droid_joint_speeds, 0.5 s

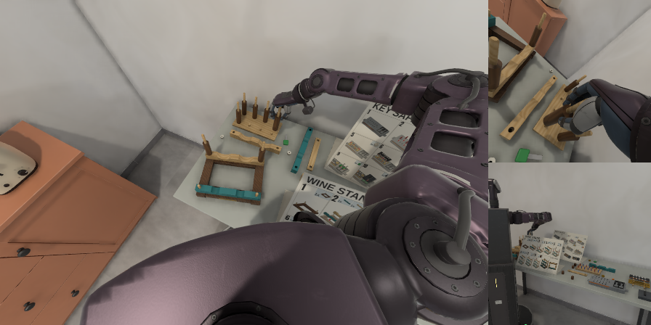R joints 88 62 -110 90 112 -35 -37, 517 -249 161, 0 -1 -100, 62 78 0, 17, tips 13 24 104, 20 54 105, 5 53 105, -8 35 48, -18 34 43. Torso joints 723. Base. Camera 112 -18 644, 44 -10 -89, -23 -97 0

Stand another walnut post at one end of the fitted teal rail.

[0.18, 0.12, 0.11, 0.19, 0.27, -0.54, -0.60, 0.97, 0.000, 0.000, 0.000, 0.000, 0.000, 0.000, 0.000, 0.000, 0.000, -0.002, 0.003, -0.003, -0.001, 0.002, 0.000, -0.003, 0.000, 0.000, 0.000]
